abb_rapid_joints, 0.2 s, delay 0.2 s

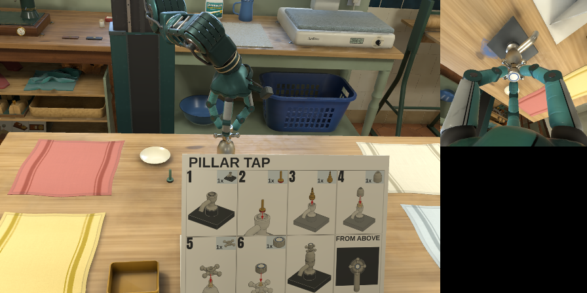R joints -12 44 62 41 -102 99, 577 177 217, 1 0 -100, 22 -98 1, 26, tips 0 -21 152, 19 11 152, -18 10 152. Torso joints 818. Base. Camera 1394 -32 716, -81 19 -55, 19 98 7
MoveAbsJ [-12.1,43.9,61.9,40.8,-102.3,99.5], vmax, fine, tool0;
g_MoveTo 25.9;
Set_thumb [0.0,-21.1,151.5];
Set_index [19.0,11.0,151.7];
Set_middle [-17.9,10.4,151.6];
Set_torso [818.1];
Set_base [0.0,0.0,0.0];

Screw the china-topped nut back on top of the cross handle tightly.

MoveAbsJ [-12.6,50.7,48.4,39.6,-110.8,78.8], vmax, fine, tool0;
g_MoveTo 7.7;
Set_thumb [0.0,-16.5,152.4];
Set_index [14.6,8.2,152.6];
Set_middle [-15.0,8.4,152.6];
